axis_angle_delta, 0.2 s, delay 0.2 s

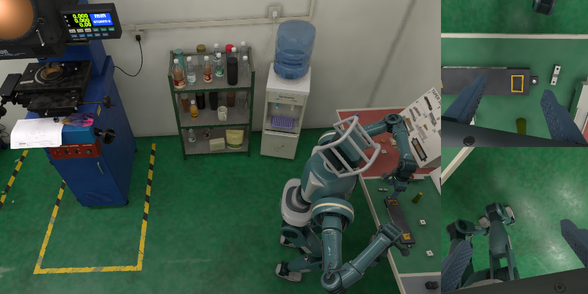R 243 -332 213, 0 1 -100, -21 -98 -1, 110. L 360 55 165, 0 0 -100, -6 100 0, 69. Base. Camera -226 -1044 1654, -18 61 -77, 97 24 -3

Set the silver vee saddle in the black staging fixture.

right position: -0.1 0.0 0.0; rotation: -0.68 0.73 -0.11 0.5
left position: 0.7 7.0 -6.9; rotation: 0.08 0.03 1.00 3.3; gripper: 4.4
base: 0.0 0.0 0.0
